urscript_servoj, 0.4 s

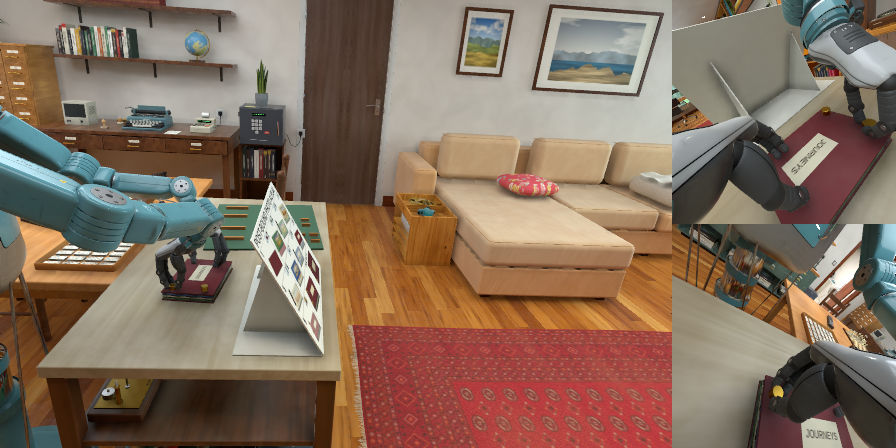R joints 66 24 -82 65 105 -73 -92, 448 -100 841, 0 -1 -100, -56 83 -1, 10, tips 14 33 124, 24 59 126, 6 56 125. L joints 49 2 -36 49 63 -58 -30, 552 -6 842, -21 -27 -94, -67 74 -6, 55, tips 17 -13 124, 21 -83 125, 5 -83 125. Torso joints 358. Base. Camera 293 -1109 1388, 49 79 -36, 86 -51 6
servoj([1.1439, 0.4131, -1.4273, 1.1333, 1.8253, -1.2802, -1.6041]) # right
rq_move(230) # right
set_thumb([0.014, 0.033, 0.124]) # right
set_index([0.024, 0.059, 0.126]) # right
set_middle([0.006, 0.056, 0.125]) # right
servoj([0.8587, 0.0419, -0.6302, 0.8480, 1.0922, -1.0103, -0.5171]) # left
rq_move(108) # left
set_thumb([0.017, -0.013, 0.124]) # left
set_index([0.021, -0.083, 0.125]) # left
set_middle([0.005, -0.083, 0.125]) # left
set_torso([0.358])
set_base([0.000, 0.000, 0.0000])

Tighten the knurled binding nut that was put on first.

servoj([1.0794, 0.6716, -1.4756, 1.5785, 1.4791, -0.7485, -0.6255]) # right
rq_move(255) # right
set_thumb([0.018, 0.050, 0.118]) # right
set_index([0.022, 0.049, 0.122]) # right
set_middle([0.006, 0.050, 0.122]) # right
servoj([0.8546, 0.0396, -0.6302, 0.8341, 1.0943, -1.0054, -0.5305]) # left
rq_move(99) # left
set_thumb([0.015, -0.010, 0.124]) # left
set_index([0.021, -0.084, 0.125]) # left
set_middle([0.004, -0.083, 0.125]) # left
set_base([0.000, 0.000, 0.0001])
